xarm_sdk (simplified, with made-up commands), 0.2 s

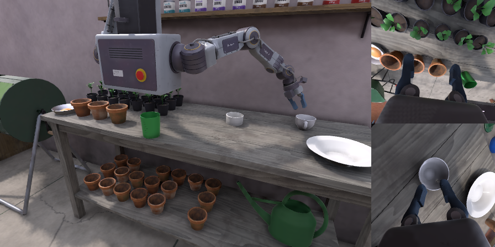R 429 -604 916, 5 -50 -86, -42 -80 44, 27. L 260 321 1074, 0 0 -100, 0 -100 0, 72. Base. Camera -698 -571 1223, 82 43 -38, 46 -89 0
right.set_servo_cartesian([429.5, -604.3, 916.3, 153.2, -14.6, -20.4])
right.set_gripper_position(319)
left.set_servo_cartesian([260.3, 321.3, 1073.5, 180.0, 0.0, 0.0])
left.set_gripper_position(850)
base.move(0.0, 0.0, 0.0)

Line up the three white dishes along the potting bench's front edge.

right.set_servo_cartesian([450.7, -599.5, 904.7, 159.9, -18.4, -20.8])
left.set_servo_cartesian([260.2, 321.3, 1073.5, 180.0, 0.0, 0.0])
base.move(-0.1, 0.0, 0.0)
